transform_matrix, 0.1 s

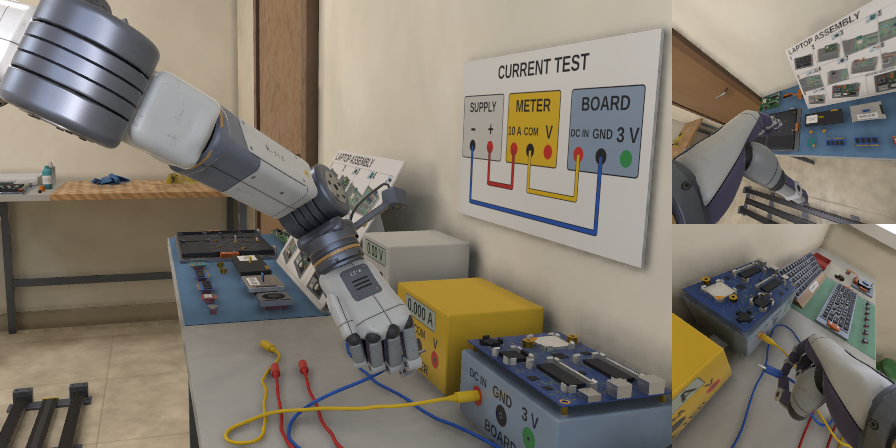R 424 -618 850, 31 0 -95, -33 -94 -11, 0, tips 17 37 106, 20 52 107, 7 45 63, -10 42 56, -22 42 51. L 544 136 1127, 0 0 -100, -100 0 0, 96, tips 15 12 123, 21 -106 124, 4 -106 125, -13 -107 122, -28 -104 102. Base. Camera -143 -1071 1138, 71 69 -16, 70 -71 1
right matrix: 0.891 -0.333 0.308 0.424 -0.349 -0.937 -0.001 -0.618 0.289 -0.106 -0.952 0.850; gripper: 0.000; thumb: 0.017 0.037 0.106; index: 0.020 0.052 0.107; middle: 0.007 0.045 0.063; ring: -0.010 0.042 0.056; little: -0.022 0.042 0.051
left matrix: 0.000 -1.000 -0.001 0.544 -1.000 0.000 -0.001 0.136 0.001 0.001 -1.000 1.127; gripper: 0.096; thumb: 0.015 0.012 0.123; index: 0.021 -0.106 0.124; middle: 0.004 -0.106 0.125; ring: -0.013 -0.107 0.122; little: -0.028 -0.104 0.102
base: 0.000 0.000 0.000

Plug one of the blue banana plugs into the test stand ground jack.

right matrix: 0.834 -0.441 0.330 0.395 -0.462 -0.887 -0.017 -0.669 0.300 -0.138 -0.944 0.844; thumb: 0.019 0.048 0.100; index: 0.021 0.042 0.101; ring: -0.011 0.042 0.057; little: -0.021 0.041 0.052
left matrix: 0.000 -1.000 -0.001 0.544 -1.000 0.000 0.000 0.136 0.000 0.001 -1.000 1.127
